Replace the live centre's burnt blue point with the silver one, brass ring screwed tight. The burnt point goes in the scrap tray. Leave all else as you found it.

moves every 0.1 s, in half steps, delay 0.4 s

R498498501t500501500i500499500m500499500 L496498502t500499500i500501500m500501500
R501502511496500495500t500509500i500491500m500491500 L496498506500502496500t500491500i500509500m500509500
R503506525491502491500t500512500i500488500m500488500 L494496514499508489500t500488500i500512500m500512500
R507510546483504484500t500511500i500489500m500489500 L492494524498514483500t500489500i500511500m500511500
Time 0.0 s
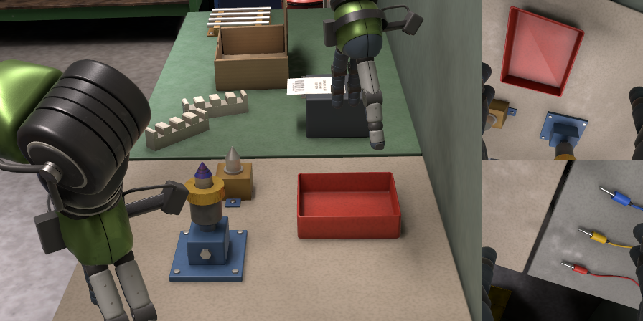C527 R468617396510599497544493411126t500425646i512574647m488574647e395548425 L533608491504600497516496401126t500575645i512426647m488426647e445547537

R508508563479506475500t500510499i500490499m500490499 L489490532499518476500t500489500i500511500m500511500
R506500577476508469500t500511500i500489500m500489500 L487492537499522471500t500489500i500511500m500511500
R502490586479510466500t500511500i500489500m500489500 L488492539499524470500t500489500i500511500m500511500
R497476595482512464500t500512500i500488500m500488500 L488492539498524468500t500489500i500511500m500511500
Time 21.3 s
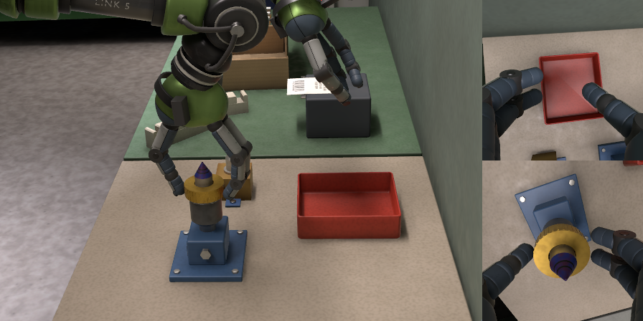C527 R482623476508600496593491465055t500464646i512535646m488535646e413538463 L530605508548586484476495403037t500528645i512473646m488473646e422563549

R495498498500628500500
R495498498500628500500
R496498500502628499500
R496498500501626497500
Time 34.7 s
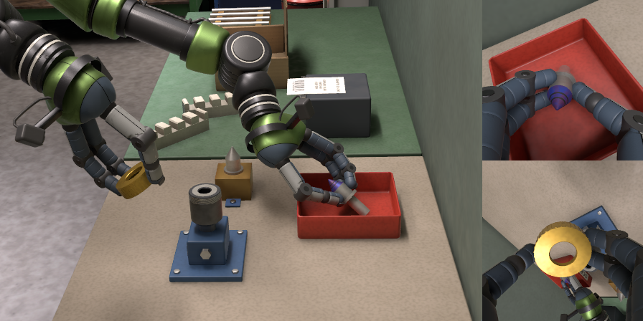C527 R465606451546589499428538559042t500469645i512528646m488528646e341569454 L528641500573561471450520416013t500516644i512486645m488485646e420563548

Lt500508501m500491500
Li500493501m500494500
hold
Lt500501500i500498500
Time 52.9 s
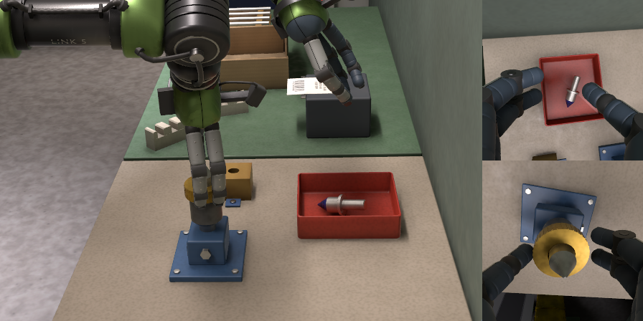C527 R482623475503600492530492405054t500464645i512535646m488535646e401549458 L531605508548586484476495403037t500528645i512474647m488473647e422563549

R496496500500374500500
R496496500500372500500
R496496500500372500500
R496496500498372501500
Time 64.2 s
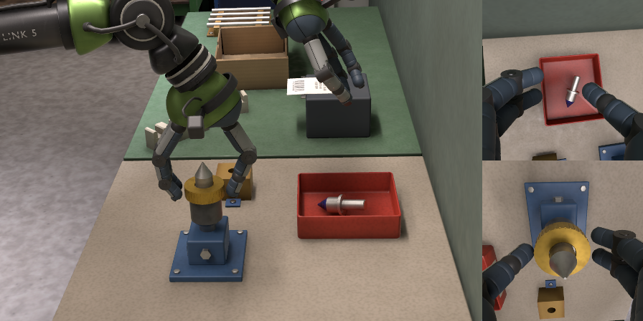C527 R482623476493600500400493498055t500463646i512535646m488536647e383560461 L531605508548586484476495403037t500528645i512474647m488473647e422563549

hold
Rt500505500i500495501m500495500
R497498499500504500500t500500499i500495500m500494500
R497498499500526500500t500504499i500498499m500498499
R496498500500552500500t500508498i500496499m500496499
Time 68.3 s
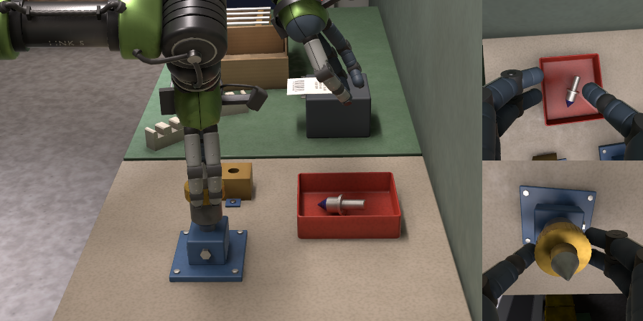C527 R482623476499600491503491400044t500468645i512529647m488529647e397552458 L530605509548586484476495403037t500528645i512474647m488473647e422563549

R499498498501580497500
R501498497501544497500
hold
hold
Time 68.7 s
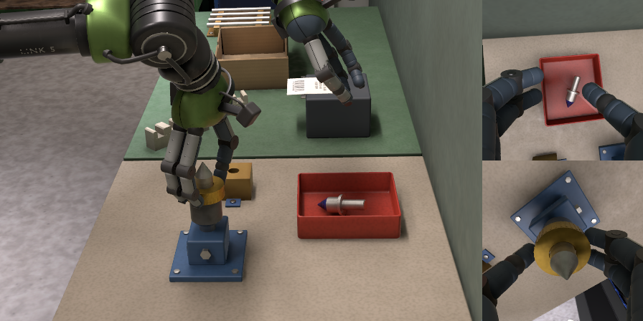C527 R482623476494600493438491422044t500468645i512529647m488529646e388558458 L531605509548586484476495403037t500528645i512474647m488473647e422563549

hold
Rt500515497i500490497m500489498
Rt500525492i500482494m500481495
R495498498498506501500t500534486i500474491m500473491
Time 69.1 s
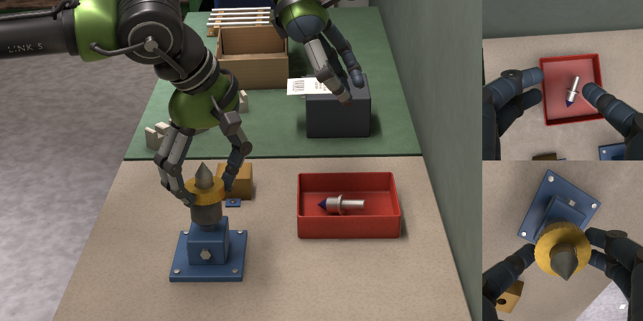C527 R482623476493600496416492447044t500468645i512529647m488529646e385559459 L531605508548586484476495403037t500528645i512474647m488473647e422563549

R495498498498508501500t500534486
R495496498500514500500
R495496498500520500500i500474491
R495496498500528500500
R496496500500530500500
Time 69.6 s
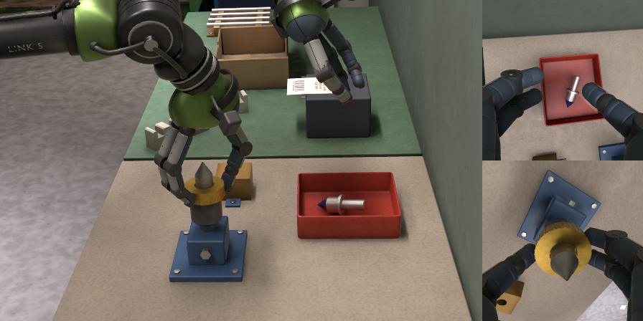C527 R482623476493600496416492447042t500469645i512528646m488529646e385559459 L531605508548586484476495403037t500528645i512474647m488473647e422563549

R494498501500524500500
hold
hold
hold
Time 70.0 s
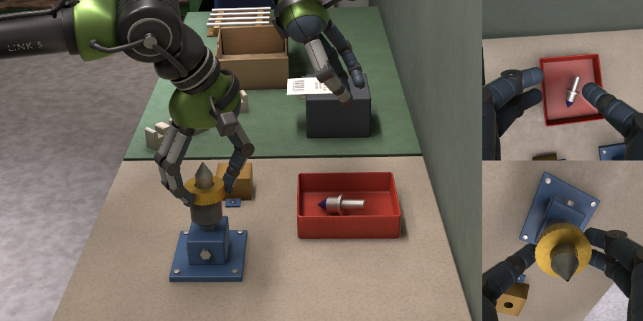C527 R482623475493600496411492455042t500469644i512528646m488529646e385559459 L531605508548586484476495403037t500528645i512474647m488473647e422563549

hold
Rt500526491i500481494m500479494
Rt500509498i500493499m500493499
R494496501t500499500i500501500m500501500
Rt500498500i500502500m500502500
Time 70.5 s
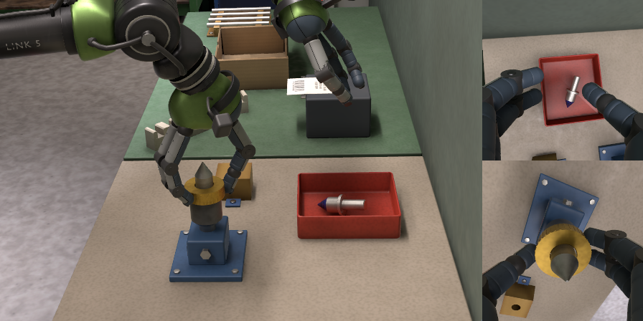C527 R482623475493600497409492460042t500469644i512527646m488529646e384560460 L531605508548586484476495403037t500528645i512474647m488473647e422563549

Rt500498500i500504500m500503500
Rt500497500i500504500m500504500
Rt500489500i500515499m500511500
Rt500487501i500512500
Rt500492501
Rt500498500m500504500
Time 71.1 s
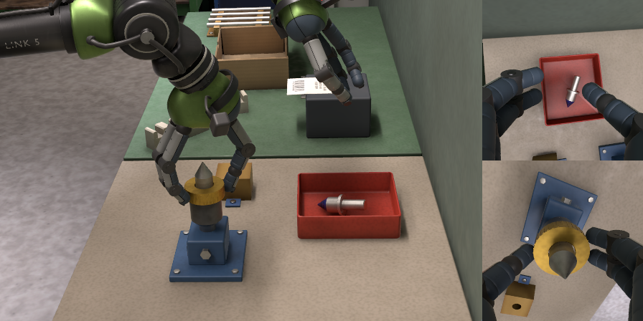C527 R482623476492600497408492462049t500465645i512531647m488532646e384560460 L530605509548586484476495403037t500528645i512474647m488473647e422563549

hold
hold
Rt500501500
hold
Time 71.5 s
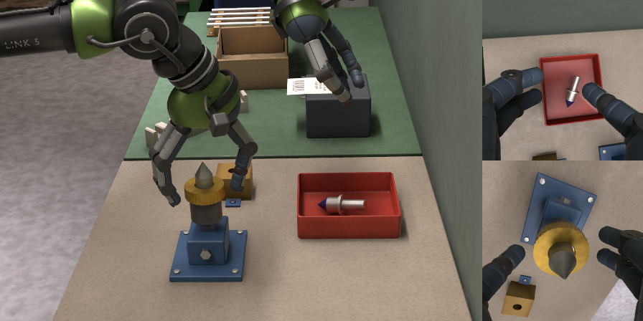C527 R482623475492600497408491463070t500455645i512543647m488542646e384560460 L531605508548586484476495403037t500528645i512474647m488473647e422563549

R497494499
R497474499
R496452500
R488430499499496494500
R479420497500492487500
R463426493503486479500
R452436492504480471500
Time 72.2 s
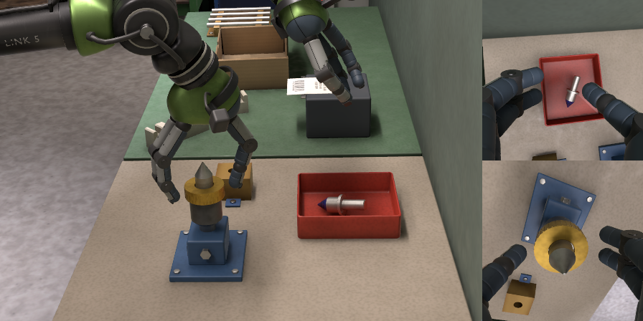C527 R482621475492600497408492462070t500456645i512543647m488542646e384560460 L531605508548586484476495403037t500528645i512474647m488473647e422563549

R444452490504478467500
R442460490505476464500
R442468490504476462500
R444472490502476463500
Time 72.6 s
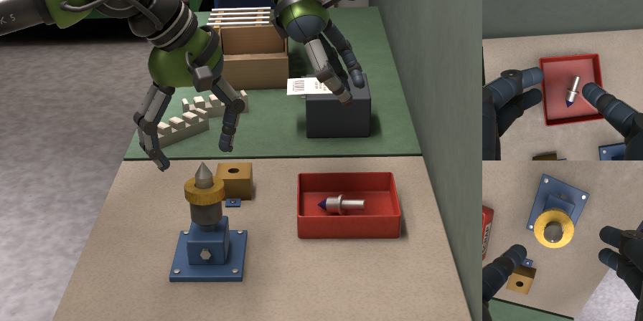C527 R478608475501600497410500457070t500456645i512543647m488542646e378562459 L531605509548586484476495403037t500528645i512474647m488473647e422563549

R449476491502480468500
R459480493503484474500
R473486495
R488494497501494493500
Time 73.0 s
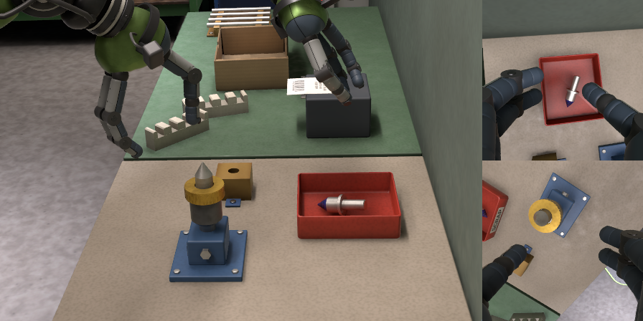C527 R469601474523597501419520445070t500456645i512543647m488542646e360568456 L530605508548586484476495403037t500528645i512474647m488473647e422563549

hold
R498500501
hold
hold
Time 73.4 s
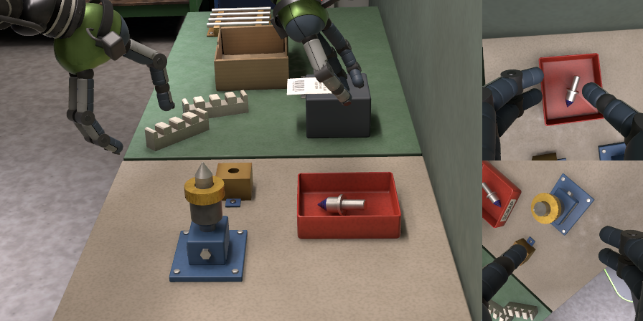C527 R463598473536593505428532439070t500456645i512543647m488542646e346569455 L530605508548586484476495403037t500528645i512474647m488473647e422563549

hold
hold
hold
hold
hold
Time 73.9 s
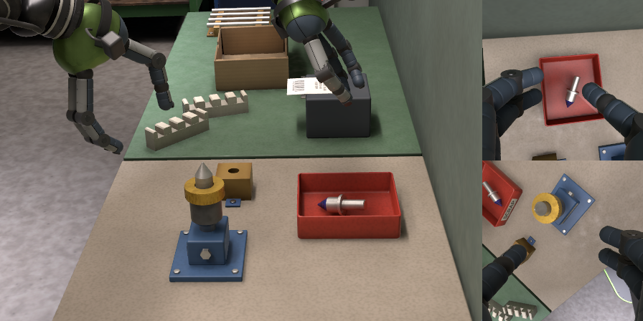C527 R463598473537593505428532438070t500456645i512543647m488542646e346569455 L531605508548586484476495403037t500528645i512474647m488473647e422563549

hold
hold
hold
hold
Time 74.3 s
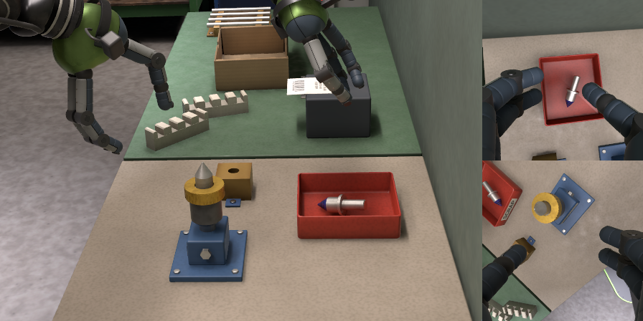C527 R463598473537593505428532438070t500456645i512543647m488542646e346569455 L530605508548586484476495403037t500528645i512474647m488473647e422563549

hold
hold
hold
hold
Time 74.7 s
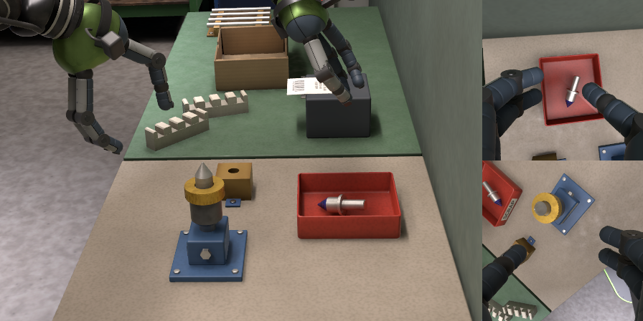C527 R463598473537593505428532438070t500456645i512543647m488542646e346569455 L531605508548586484476495403037t500528645i512474647m488473647e422563549

done
